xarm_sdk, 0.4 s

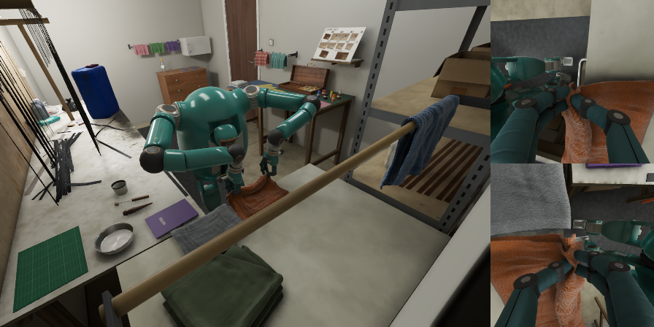R 327 -92 890, -23 -1 -97, -97 -4 23, 0, tips 0 -8 143, 12 10 145, -12 9 145. L 314 121 891, -24 0 -97, 97 5 -24, 1, tips 0 7 143, 12 -11 146, -12 -12 147. Base. Camera 1040 -444 1554, -72 43 -54, 54 84 -5
right.set_servo_cartesian([327.0, -92.2, 890.3, 166.4, -0.2, -87.5])
right.set_gripper_position(2)
right.move_thumb(0.0, -7.7, 143.1)
right.move_index(11.5, 10.3, 145.4)
right.move_middle(-11.5, 9.1, 145.1)
left.set_servo_cartesian([313.9, 120.7, 890.6, -166.1, -0.5, 92.6])
left.set_gripper_position(8)
left.move_thumb(0.0, 6.8, 142.9)
left.move_index(11.5, -10.8, 146.2)
left.move_middle(-11.5, -12.1, 146.6)
base.move(0.0, 0.0, 0.0)

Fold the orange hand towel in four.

right.set_servo_cartesian([316.7, -92.5, 867.4, 168.9, 0.0, -87.5])
right.set_gripper_position(0)
right.move_thumb(0.0, 10.5, 132.9)
right.move_index(11.5, -5.4, 138.1)
right.move_middle(-11.5, -4.8, 138.1)
left.set_servo_cartesian([302.8, 120.2, 867.3, -168.6, -0.7, 92.7])
left.set_gripper_position(0)
left.move_thumb(0.0, -10.6, 133.4)
left.move_index(11.5, 6.6, 138.0)
left.move_middle(-11.5, 6.1, 138.5)
